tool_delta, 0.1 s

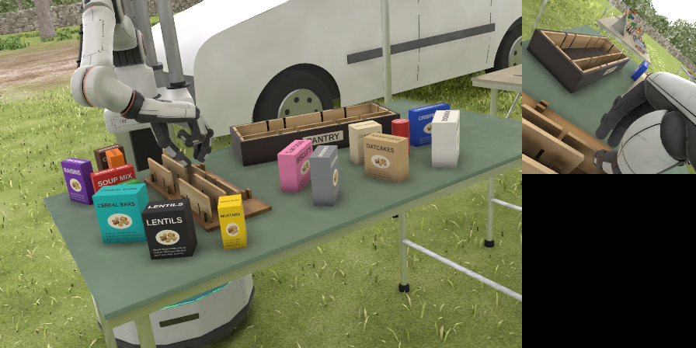R -217 392 1241, 22 97 12, 84 -25 49, 14, tips 21 49 177, 34 84 178, 9 84 178, -14 58 94, -30 56 84. Base. Camera 491, -4 34 94, 99 12 0

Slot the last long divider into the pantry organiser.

R501499510500500500501t500500500i500499500r500500500l500500499
